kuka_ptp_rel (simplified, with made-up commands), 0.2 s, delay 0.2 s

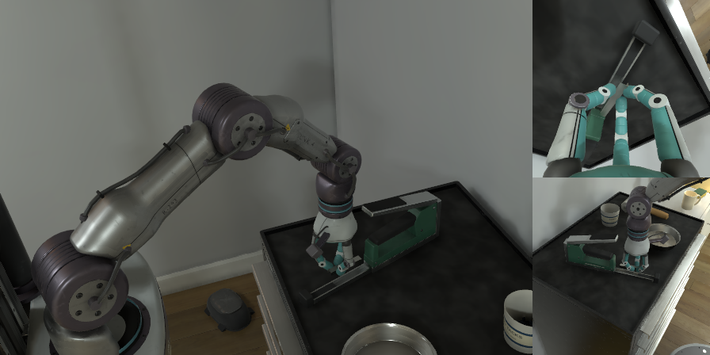R joints -20 57 81 46 -87, 462 146 49, -6 -2 -100, -28 96 -1, 10, tips 0 -15 123, 9 5 122, -9 5 122. Torso joints 795. Camera 214 -641 837, 15 81 -57, 96 -25 -11

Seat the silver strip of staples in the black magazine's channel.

PTP_REL {A1 -0.05, A2 0.00, A3 -0.01, A4 0.01, A5 0.05}
GRIP(0.0)
SET_index({index_x 0.0, index_y -1.0, index_z 0.0})
SET_middle({middle_x 0.0, middle_y -1.0, middle_z 0.0})
